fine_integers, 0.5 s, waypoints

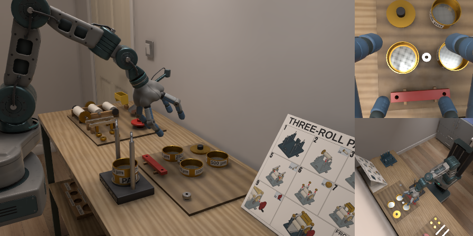R 593 67 173, 50 -7 -86, -65 -69 -32, 113, tips 0 -66 157, 66 0 158, 0 66 158, -66 0 158. Base. Camera 77 -904 562, 48 82 -33, 87 -50 1
59314,6702,17279,-26609,11574,-7590,11270,0,-6563,15741,6568,0,15769,0,6607,15767,-6557,0,15767,0,0,0

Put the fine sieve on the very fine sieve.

63556,8626,9611,-26313,11613,-6974,11317,0,-6599,15735,6624,0,15743,0,6640,15766,-6550,0,15772,4,0,2
